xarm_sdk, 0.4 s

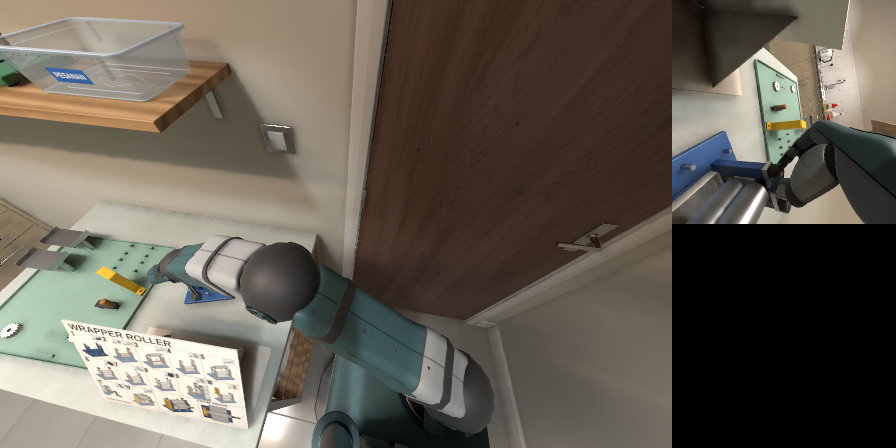R 202 726 159, 49 23 -84, -43 90 0, 6, tips 16 33 123, 16 64 125, 6 43 70. Base. Camera 12 189 803, 59 13 -80, 21 -98 0
arm.set_servo_cartesian([202.5, 726.2, 158.7, 180.0, 32.7, -154.4])
arm.set_gripper_position(53)
arm.move_thumb(15.6, 32.9, 123.4)
arm.move_index(15.6, 64.5, 125.3)
arm.move_middle(5.9, 43.3, 70.0)
base.move(0.0, 0.0, 0.0)

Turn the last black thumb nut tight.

arm.set_servo_cartesian([204.5, 727.1, 159.2, 179.3, 13.7, -174.5])
arm.set_gripper_position(0)
arm.move_thumb(17.7, 55.3, 114.7)
arm.move_index(20.1, 37.1, 114.2)
arm.move_middle(6.0, 43.3, 66.0)
